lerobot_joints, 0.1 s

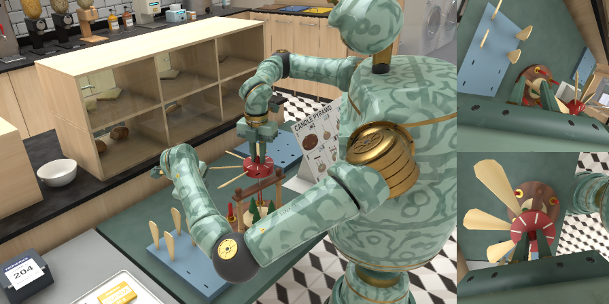R joints 95 32 -89 123 -127 112 -24, 362 -99 267, 0 -1 -100, -98 22 -1, 17. L joints 62 31 -56 96 106 -93 71, 501 60 225, 7 -54 -84, -20 -83 52, 30. Torso joints 372. Base. Camera 129 901 853, 27 -84 -48, -96 -27 -7
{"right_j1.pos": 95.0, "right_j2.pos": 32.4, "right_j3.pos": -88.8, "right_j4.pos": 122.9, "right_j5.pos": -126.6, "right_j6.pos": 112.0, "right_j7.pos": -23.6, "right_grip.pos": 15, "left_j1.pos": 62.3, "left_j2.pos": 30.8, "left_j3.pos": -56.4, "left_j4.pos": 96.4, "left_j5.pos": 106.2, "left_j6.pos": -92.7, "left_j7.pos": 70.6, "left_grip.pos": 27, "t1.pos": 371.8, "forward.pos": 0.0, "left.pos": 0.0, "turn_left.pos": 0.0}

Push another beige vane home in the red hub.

{"right_j1.pos": 95.0, "right_j2.pos": 32.5, "right_j3.pos": -88.7, "right_j4.pos": 122.9, "right_j5.pos": -126.6, "right_j6.pos": 112.0, "right_j7.pos": -23.6, "right_grip.pos": 0, "left_j1.pos": 64.3, "left_j2.pos": 27.4, "left_j3.pos": -60.1, "left_j4.pos": 93.7, "left_j5.pos": 100.0, "left_j6.pos": -95.6, "left_j7.pos": 68.4, "left_grip.pos": 27, "t1.pos": 371.8, "forward.pos": 0.0, "left.pos": 0.1, "turn_left.pos": 0.0}
